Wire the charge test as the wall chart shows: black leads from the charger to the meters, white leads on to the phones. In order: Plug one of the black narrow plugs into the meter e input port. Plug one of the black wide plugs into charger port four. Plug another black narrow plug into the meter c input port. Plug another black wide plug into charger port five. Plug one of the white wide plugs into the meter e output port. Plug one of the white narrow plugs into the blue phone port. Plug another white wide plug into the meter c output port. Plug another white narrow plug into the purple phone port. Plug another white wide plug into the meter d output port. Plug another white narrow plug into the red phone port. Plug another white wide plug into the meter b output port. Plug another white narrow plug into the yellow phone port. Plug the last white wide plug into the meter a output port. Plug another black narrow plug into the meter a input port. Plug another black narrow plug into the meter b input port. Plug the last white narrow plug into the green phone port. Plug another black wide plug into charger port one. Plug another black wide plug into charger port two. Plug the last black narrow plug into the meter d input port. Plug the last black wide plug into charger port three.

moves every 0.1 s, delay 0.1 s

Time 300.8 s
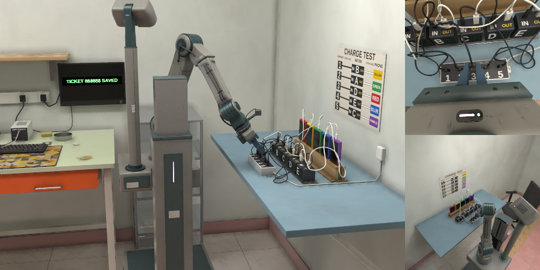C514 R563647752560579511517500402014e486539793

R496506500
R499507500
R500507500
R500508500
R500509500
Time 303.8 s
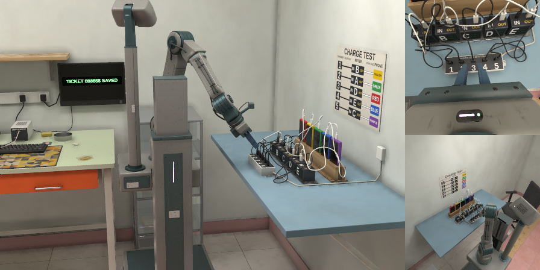C514 R556636751560580509517499401023e473536798

R528450506500500505500
R531451506500500505500
R530453506500500505500
R529456506500500504500
R522467505500500503500
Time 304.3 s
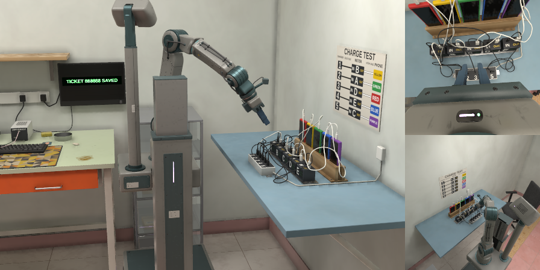C514 R570611754553584509517500401023e474535801

R514479503500500502500
R506490501
hold
hold
hold
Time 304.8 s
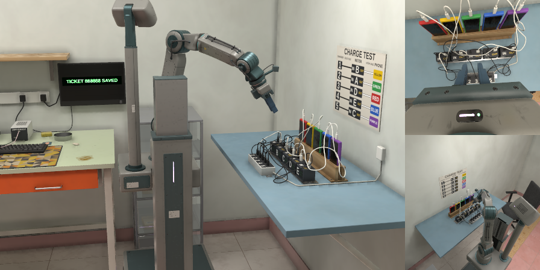C514 R575603755551586509517500401023e476536801

hold
hold
hold
hold
hold
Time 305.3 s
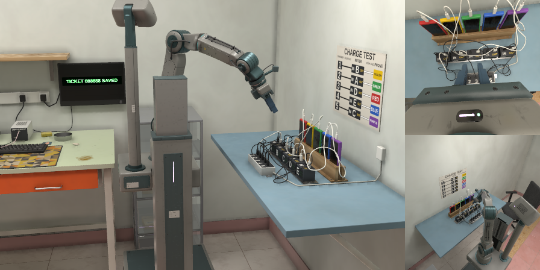C514 R575603755551586509517500401023e476536801

hold
